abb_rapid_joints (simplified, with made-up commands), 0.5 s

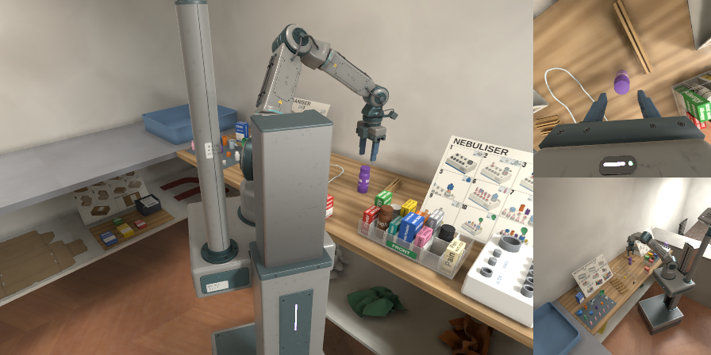R joints 26 45 -53 101 43 56 -14, 298 -458 962, 0 0 -100, -99 -14 0, 55. Torso joints 554. Base. Camera -677 177 1450, 86 -21 -46, -25 -97 -2
MoveAbsJ [25.6,44.9,-52.8,101.3,42.6,55.8,-13.7], v10, fine, tool0;
g_MoveTo 55.0;
Set_torso [554.2];
Set_base [0.0,0.0,0.0];

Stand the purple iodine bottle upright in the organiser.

MoveAbsJ [27.7,48.2,-48.9,102.7,45.9,51.1,-15.9], v100, fine, tool0;
Set_base [-0.2,0.0,0.0];
